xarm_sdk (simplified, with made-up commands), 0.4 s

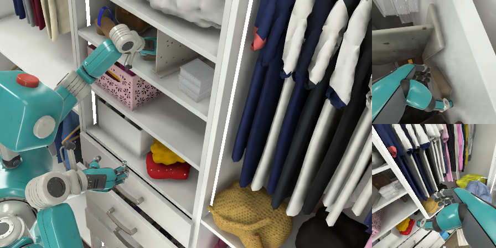R 231 -58 331, 18 91 -38, 97 -24 -10, 44, tips 10 6 83, 14 59 83, 3 61 83, -8 59 80, -19 60 72. L 338 492 214, 5 67 -74, -100 3 -3, 53, tips 9 0 82, 14 -63 83, 2 -64 83, -9 -59 80, -18 -59 72. Camera 266 -716 1057, 12 72 -68, 99 -9 8
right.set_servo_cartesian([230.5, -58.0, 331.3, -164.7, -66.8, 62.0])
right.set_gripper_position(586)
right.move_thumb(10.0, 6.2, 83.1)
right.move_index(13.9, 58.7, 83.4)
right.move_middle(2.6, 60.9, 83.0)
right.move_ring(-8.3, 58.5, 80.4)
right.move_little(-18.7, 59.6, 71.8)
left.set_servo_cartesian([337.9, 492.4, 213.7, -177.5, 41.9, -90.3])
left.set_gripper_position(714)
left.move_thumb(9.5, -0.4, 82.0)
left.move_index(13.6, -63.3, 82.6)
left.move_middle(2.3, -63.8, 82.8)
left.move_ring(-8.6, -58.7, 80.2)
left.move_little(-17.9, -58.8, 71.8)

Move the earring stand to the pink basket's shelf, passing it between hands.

right.set_servo_cartesian([240.6, -38.2, 328.1, -161.5, -71.3, 62.7])
right.set_gripper_position(530)
right.move_thumb(10.3, 5.5, 82.7)
right.move_index(13.8, 56.0, 83.3)
right.move_middle(2.6, 55.8, 82.9)
right.move_ring(-8.2, 56.6, 80.3)
right.move_little(-18.6, 57.6, 72.3)
left.set_servo_cartesian([329.2, 488.8, 233.8, -173.6, 40.2, -87.2])
left.set_gripper_position(850)
left.move_thumb(9.4, 7.7, 81.8)
left.move_index(13.7, -68.4, 82.5)
left.move_middle(2.3, -68.5, 82.9)
left.move_ring(-8.6, -69.0, 80.3)
left.move_little(-17.9, -67.5, 67.9)
